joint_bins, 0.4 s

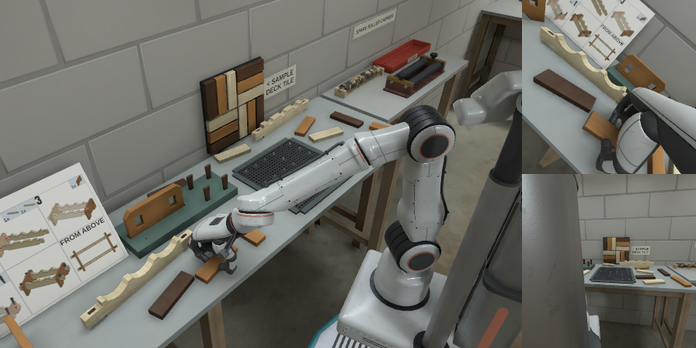R joints -35 1 120 -51 42 57, 535 255 857, -1 0 -100, 100 -8 -1, 20, tips 24 37 155, 24 94 156, 9 62 93, -14 58 83, -30 59 75. Torso joints 356. Base. Camera 37 882 1787, 38 -70 -61, -88 -48 -1

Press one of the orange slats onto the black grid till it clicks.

131 120 126 136 136 112 11 128 128 128 128 128 128 128 130 126 128 129 127 128 128 127 128 128 128 128
